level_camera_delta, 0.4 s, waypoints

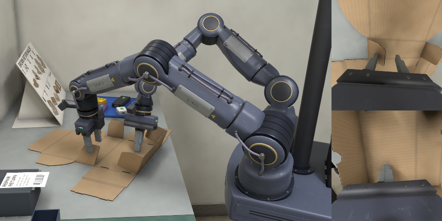R -76 615 1225, -9 96 -25, -94 -1 33, 0. L -220 577 1167, 7 97 22, 32 -23 92, 50. Base. Camera 632, 1 36 93, 100 -4 0

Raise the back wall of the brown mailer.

R502512500500500499500 L441493466477500507460 B500500500
